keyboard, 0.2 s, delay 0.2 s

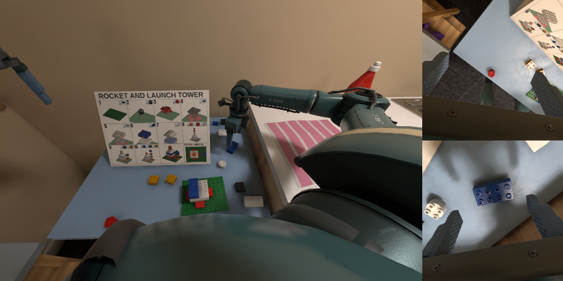R 101 428 438, 0 100 0, 54 0 84, 86. L -445 169 274, -1 100 0, 87 1 50, 110. Base. Head -30 46. Camera 1309, 0 72 70, 100 0 0

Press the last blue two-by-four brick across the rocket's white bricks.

R> f2 s1
